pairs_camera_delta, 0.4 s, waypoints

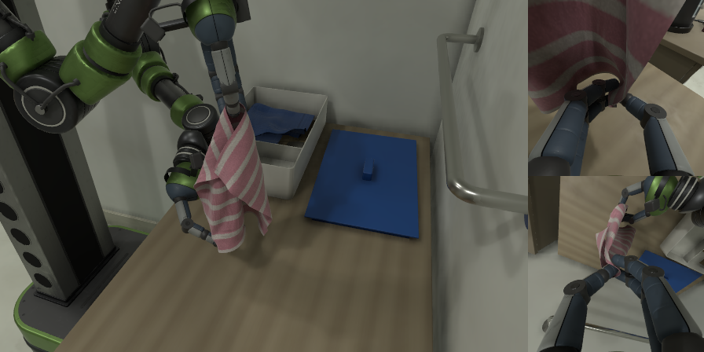R -43 -98 532, 18 83 53, -19 -50 85, 0, tips 0 -5 145, 12 3 148, -12 3 148. L -82 105 666, 44 80 -40, -88 29 -38, 0, tips 0 1 144, 12 -5 147, -12 -4 146. Base. Camera 574, -1 -81 -58

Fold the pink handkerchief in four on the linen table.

R: position x=+0 y=+0 z=+0 rotation rx=+0.0 ry=+0.1 rz=+0.0 thumb thumb_x=+0 thumb_y=+33 thumb_z=-24 index index_x=+0 index_y=-30 index_z=-19 middle middle_x=+0 middle_y=-30 middle_z=-19 | L: thumb thumb_x=+0 thumb_y=-31 thumb_z=-24 index index_x=+0 index_y=+28 index_z=-17 middle middle_x=+0 middle_y=+26 middle_z=-16 | base forward=+0 left=+0 turn_left=+0.0
